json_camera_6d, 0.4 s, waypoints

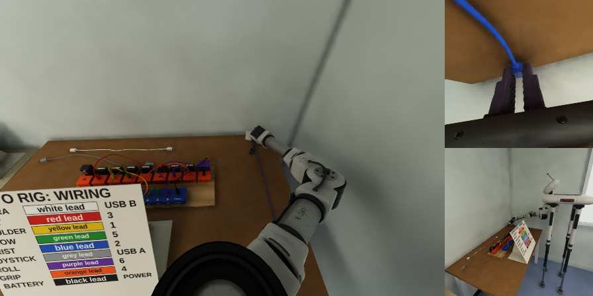R 186 -61 972, 10 -1 99, -99 -11 10, 11. Base. Camera 1482, 0 -69 -72
{"arm": {"position": [0.186, -0.061, 0.972], "rotation": [-0.105, 0.994, 0.018, -0.989, -0.106, 0.103], "gripper": 0.011}, "base": [0.000, 0.000, 0.000]}

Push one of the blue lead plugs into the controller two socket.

{"arm": {"position": [0.169, -0.108, 0.898], "rotation": [-0.144, 0.975, -0.167, -0.986, -0.127, 0.111], "gripper": 0.000}, "base": [0.000, 0.000, 0.000]}
